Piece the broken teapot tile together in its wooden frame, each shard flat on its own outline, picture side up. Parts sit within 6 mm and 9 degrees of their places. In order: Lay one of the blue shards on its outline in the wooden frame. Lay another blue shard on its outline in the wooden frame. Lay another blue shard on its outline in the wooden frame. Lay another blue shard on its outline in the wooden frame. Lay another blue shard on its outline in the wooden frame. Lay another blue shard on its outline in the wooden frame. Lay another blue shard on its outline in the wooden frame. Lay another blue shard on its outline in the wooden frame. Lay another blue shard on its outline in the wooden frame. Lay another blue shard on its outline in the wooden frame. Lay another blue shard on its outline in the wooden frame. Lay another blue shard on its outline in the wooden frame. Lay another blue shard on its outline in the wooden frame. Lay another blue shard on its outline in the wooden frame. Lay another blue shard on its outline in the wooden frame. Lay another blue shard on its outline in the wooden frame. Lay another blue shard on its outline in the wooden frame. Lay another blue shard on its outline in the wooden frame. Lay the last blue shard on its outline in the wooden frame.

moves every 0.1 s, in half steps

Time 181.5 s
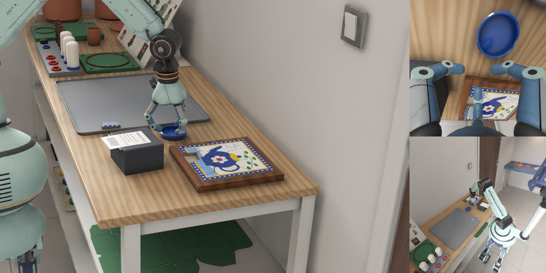C524 R483685671507600501599493514052t500466636i530517635m471517635e411569679

R439500546494416513500
R440500544496414514500
R440500540498416512500
R436500540500414512500
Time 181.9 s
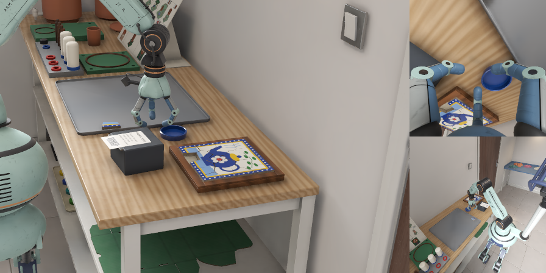C524 R470684680498600499571502571052t500466636i530517635m471517635e405565685

R434500538500416514500
R433500535502416514500
R433500533506416515500
R430502529508416515500
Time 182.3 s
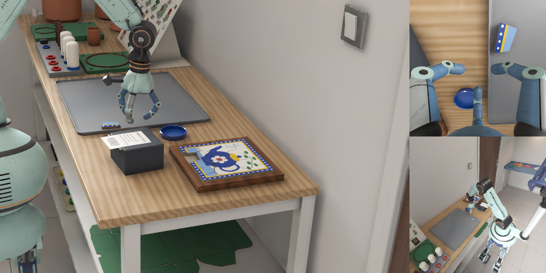C524 R455684688489599498514504599052t500466636i530517635m471517635e399562689

R430506527508416515500
R430510525510416515500
R432516523512422514500
R441520518513436512500
